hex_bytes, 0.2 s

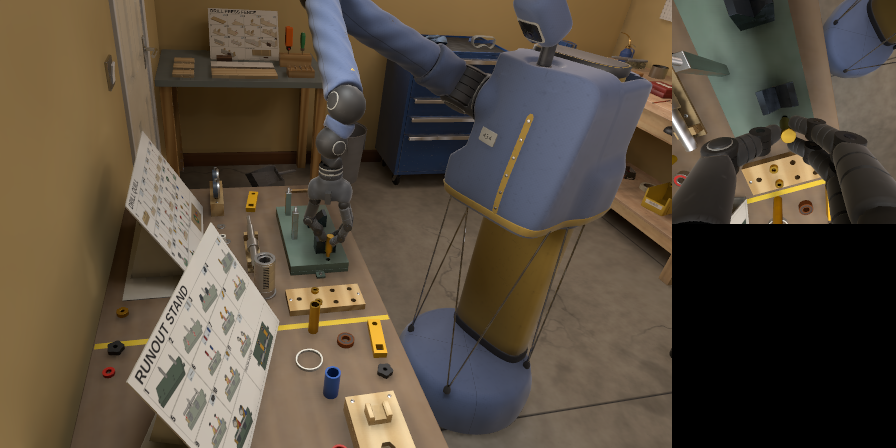R 41 735 1102, 4 100 0, 99 -4 -11, 7, tips 0 -14 176, 15 15 178, -15 16 178. Base. Camera 845, 4 53 84, 100 -8 0

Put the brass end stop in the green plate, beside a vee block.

8027FF81E7C781F7FEFFF800800800800800800800800800800800800
